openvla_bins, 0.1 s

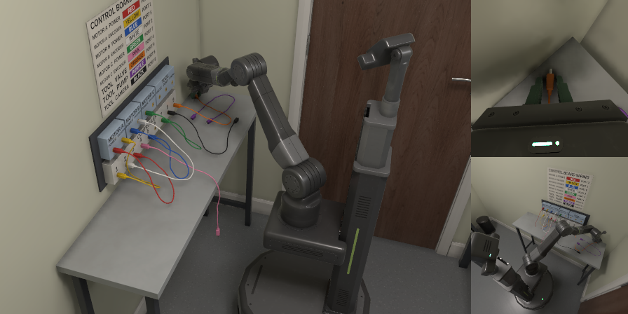R -182 -285 2297, -30 44 85, 82 -34 47, 25. Base. Camera 1177, 1 -80 -60

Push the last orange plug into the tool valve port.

128 128 128 128 128 128 0 128 128 128
